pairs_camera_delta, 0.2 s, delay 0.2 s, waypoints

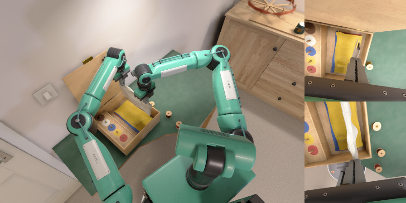R -35 -4 955, 2 58 82, 66 -62 43, 2. L -175 -106 1029, 2 58 81, 65 -62 43, 2. Base. Camera 1019, -2 -58 -82

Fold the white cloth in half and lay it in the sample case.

R: position x=+16 y=+3 z=+36 rotation rx=+0.1 ry=-0.3 rz=-0.8 grip=-2 | L: position x=+17 y=+3 z=+36 rotation rx=+0.4 ry=-0.6 rz=-0.4 grip=-2 | base forward=+0 left=+0 turn_left=+0.0
